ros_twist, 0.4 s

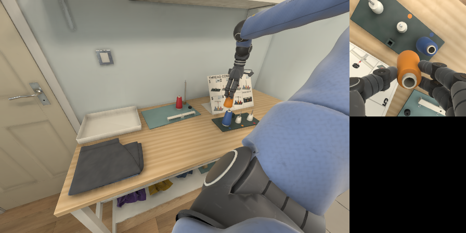R 295 -906 990, 1 1 -100, 2 100 1, 32, tips 0 -27 176, 15 26 178, -15 27 178. Base. Head -52 33. Camera 107 -78 1325, 52 -65 -55, -78 -62 0

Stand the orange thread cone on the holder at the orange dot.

twist: {linear: {x: -0.190, y: -0.046, z: -0.026}, angular: {x: 0.00, y: -0.01, z: -0.08}}
gripper: {position: 0.017}
thumb: {thumb_x: 0.000, thumb_y: 0.000, thumb_z: 0.000}
index: {index_x: 0.000, index_y: 0.000, index_z: 0.000}
middle: {middle_x: 0.000, middle_y: 0.000, middle_z: 0.000}
cmd_vel: {linear: {x: 0.000, y: 0.000}, angular: {z: 0.000}}
head: {pan: 0.00, tilt: 0.00}
